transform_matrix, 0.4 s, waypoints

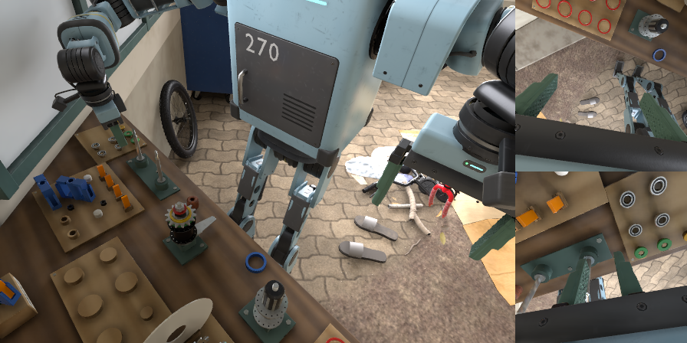R 331 -315 914, -14 5 -99, -30 -95 0, 34. L 307 380 1149, 0 0 -100, 0 -100 0, 110. Base. Camera 626 336 1427, -60 -40 -69, -62 78 8
right matrix: 0.944 -0.301 -0.136 0.331 -0.297 -0.954 0.048 -0.315 -0.144 -0.005 -0.990 0.914; gripper: 0.034
left matrix: 1.000 0.002 0.000 0.307 0.002 -1.000 0.000 0.380 0.000 0.000 -1.000 1.149; gripper: 0.110
base: 0.000 0.000 0.000

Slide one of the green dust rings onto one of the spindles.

right matrix: 0.905 -0.240 -0.351 0.276 -0.224 -0.971 0.086 -0.361 -0.361 0.001 -0.932 0.877
left matrix: 1.000 0.002 0.001 0.307 0.002 -1.000 0.000 0.380 0.001 0.000 -1.000 1.149
